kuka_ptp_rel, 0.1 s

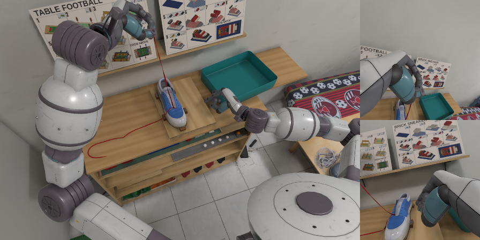R joints 92 60 -67 130 6 -52 118, 749 -102 959, 52 63 -58, 85 -33 41, 0, tips 29 54 100, 26 59 153, 9 55 93. L joints 124 42 -33 98 84 -78 70, 746 129 1425, 11 -82 -57, -99 -1 -17, 0, tips 25 -50 133, 29 -65 135, 8 -56 79. Torso joints 315. Base. Camera 176 271 1826, 51 -20 -84, -37 -93 0

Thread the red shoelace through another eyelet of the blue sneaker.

R: PTP_REL {A1 0.22, A2 -0.09, A3 0.02, A4 0.05, A5 0.21, A6 -0.19, A7 -0.15}
L: PTP_REL {A1 0.07, A2 1.14, A3 -0.07, A4 -3.04, A5 1.76, A6 -0.61, A7 -2.65}
SET_torso({t1 -1.4})
